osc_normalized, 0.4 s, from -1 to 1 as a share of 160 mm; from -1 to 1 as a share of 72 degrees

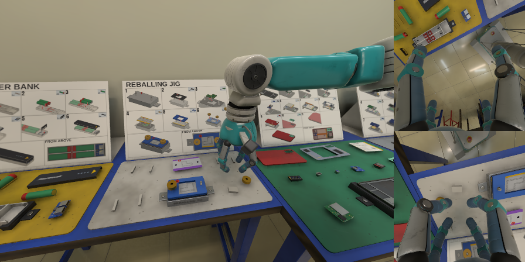R 355 -253 84, -1 -1 -100, 97 23 -1, 38, tips 0 -26 123, 26 0 123, 0 26 123, -26 0 123. L 404 273 270, 0 0 -100, 0 -100 0, 126, tips 0 73 123, 73 0 123, 0 -73 123, -73 0 123. Base. Camera 158 -43 314, 79 -41 -45, -46 -89 0

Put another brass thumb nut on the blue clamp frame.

[-0.075, -0.272, -0.117, 0.001, 0.006, 0.632, 0.39, 0.000, 0.000, 0.000, 0.000, 0.000, 0.000, 0.000, 0.000, 0.000, 0.000, 0.000, 0.000, 0.000, 0.000, 0.000, 0.000, 0.000, 0.000, -1.00, 0.000, 0.000, 0.000, 0.000, 0.000, 0.000, 0.000, 0.000, 0.000, 0.000, 0.000, 0.000, 0.000, 0.000, 0.000]
